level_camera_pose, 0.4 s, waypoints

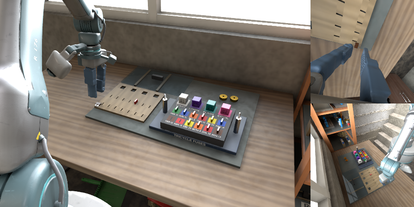R -236 485 714, -9 98 -17, -40 -19 -90, 26. Base. Camera 559, -2 60 80, 100 4 0
R441621429491598483460481410026 B500500500

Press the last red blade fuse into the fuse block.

R443619431499597475498475403026
